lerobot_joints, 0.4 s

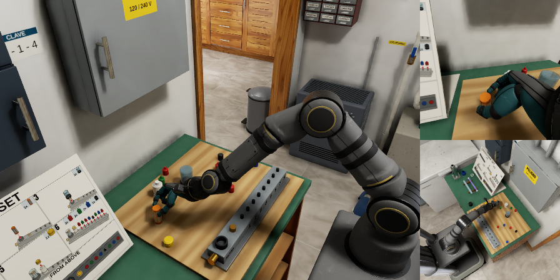R joints 1 40 20 102 31 -18 22, 617 180 889, 35 61 -71, 85 -53 -4, 21, tips 13 16 104, 13 62 105, 5 37 62. Torso joints 531. Base. Camera 113 639 1579, 47 -68 -57, -83 -55 -2
{"j1.pos": 0.6, "j2.pos": 40.2, "j3.pos": 19.8, "j4.pos": 102.2, "j5.pos": 30.8, "j6.pos": -18.2, "j7.pos": 22.2, "grip.pos": 26, "thumb_x.pos": 13.0, "thumb_y.pos": 16.2, "thumb_z.pos": 104.2, "index_x.pos": 13.1, "index_y.pos": 62.5, "index_z.pos": 105.0, "middle_x.pos": 5.3, "middle_y.pos": 36.8, "middle_z.pos": 62.5, "t1.pos": 530.6, "forward.pos": 0.0, "left.pos": 0.0, "turn_left.pos": 0.0}

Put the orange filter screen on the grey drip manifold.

{"j1.pos": 1.2, "j2.pos": 41.4, "j3.pos": 20.4, "j4.pos": 102.1, "j5.pos": 29.7, "j6.pos": -19.1, "j7.pos": 22.7, "grip.pos": 24, "thumb_x.pos": 13.0, "thumb_y.pos": 18.2, "thumb_z.pos": 104.2, "index_x.pos": 13.1, "index_y.pos": 60.5, "index_z.pos": 105.0, "middle_x.pos": 5.3, "middle_y.pos": 36.8, "middle_z.pos": 61.7, "t1.pos": 530.6, "forward.pos": 0.1, "left.pos": -0.1, "turn_left.pos": 0.0}
